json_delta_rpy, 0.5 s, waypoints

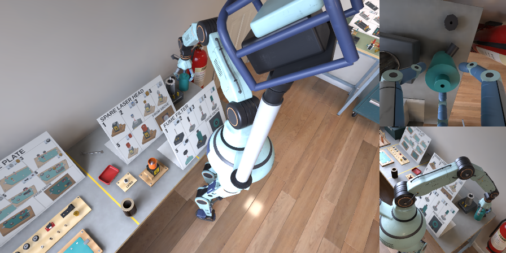R 387 -452 101, 0 0 -100, -70 -72 0, 73, tips 0 -45 147, 38 22 146, -39 22 146. Base. Camera 72 664 1121, 13 -58 -80, -95 -29 6

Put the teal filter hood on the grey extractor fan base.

{"arm": {"position": {"x": 0.0, "y": -0.1, "z": -3.1}, "rotation": {"roll": -0.1, "pitch": -0.1, "yaw": 0.0}, "grip": 0.46, "thumb": {"thumb_x": 0.0, "thumb_y": 4.8, "thumb_z": 0.0}, "index": {"index_x": -3.5, "index_y": -2.4, "index_z": 0.0}, "middle": {"middle_x": 3.8, "middle_y": -1.5, "middle_z": 0.0}}, "base": {"forward": 0.5, "left": -0.1, "turn_left": 0.0}}
